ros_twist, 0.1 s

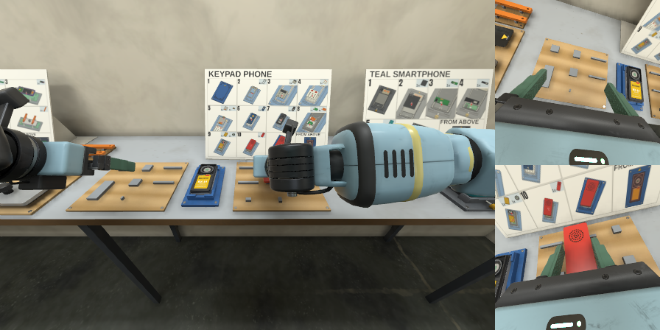R 646 -69 42, 82 0 -57, 0 -100 0, 52. L 547 312 110, 75 0 -67, 1 -100 0, 110. Base. Head 0 35. Camera 263 -1 315, 82 0 -58, 0 -100 0

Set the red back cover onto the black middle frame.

right_twist: {linear: {x: -0.037, y: 0.209, z: 0.031}, angular: {x: 0.00, y: 0.00, z: 0.00}}
right_gripper: {position: 0.049}
left_twist: {linear: {x: 0.000, y: 0.000, z: 0.000}, angular: {x: 0.00, y: 0.00, z: 0.00}}
left_gripper: {position: 0.110}
cmd_vel: {linear: {x: 0.000, y: 0.000}, angular: {z: 0.00}}
head: {pan: 0.00, tilt: 0.00}
